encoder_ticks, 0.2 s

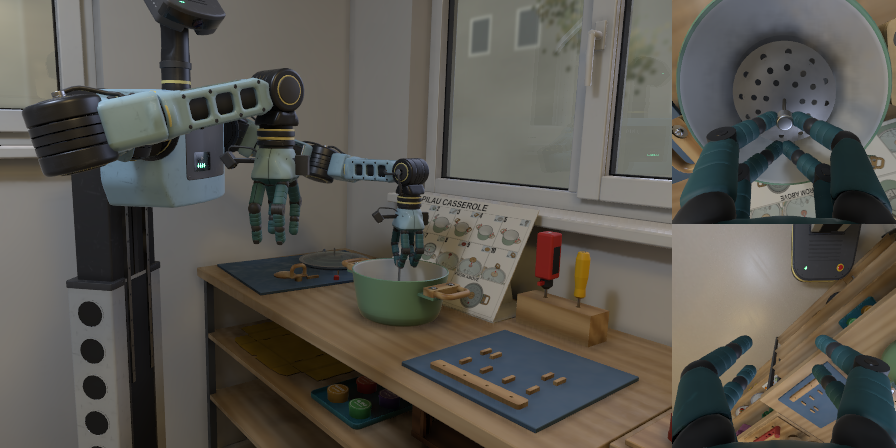R joints 72 78 -58 132 -84 103 143, 355 -279 289, 0 0 -100, 0 100 0, 65, tips 19 -41 131, 19 40 131, -19 40 131, -19 -40 131. L joints 65 36 -69 79 -110 92 151, 545 208 137, -1 0 -100, -38 92 0, 12, tips 19 14 130, 19 -13 130, -19 -7 130, -19 4 130. Torso joints 743. Base. Camera 602 -1122 446, -17 97 -16, 98 18 1
2867,2933,1383,3544,1096,3219,3679,65,19,-41,131,19,40,131,-19,40,131,-19,-40,131,2790,2461,1263,2942,794,3091,3764,12,19,14,130,19,-13,130,-19,-7,130,-19,4,130,743,0,0,2048

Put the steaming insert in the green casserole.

2867,2934,1383,3545,1096,3219,3679,65,19,-41,131,19,41,131,-19,41,131,-19,-40,131,2764,2452,1251,2922,778,3053,3757,0,19,1,125,19,9,118,-19,15,117,-19,-19,116,743,0,0,2048
